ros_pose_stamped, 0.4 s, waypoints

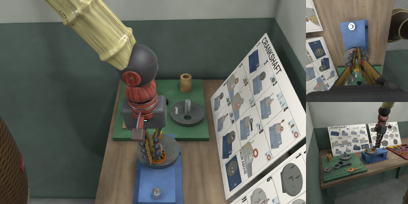R 555 -199 132, 9 5 -99, -92 39 -6, 5. Camera 418 -713 743, 21 74 -64, 95 -31 -4
pose: {position: {x: 0.5547, y: -0.1993, z: 0.1319}, orientation: {x: -0.551, y: 0.833, z: -0.003, w: 0.050}}
gripper: {position: 0.0054}

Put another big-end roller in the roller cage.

pose: {position: {x: 0.5544, y: -0.1986, z: 0.1279}, orientation: {x: -0.551, y: 0.833, z: -0.002, w: 0.050}}
gripper: {position: 0.0000}
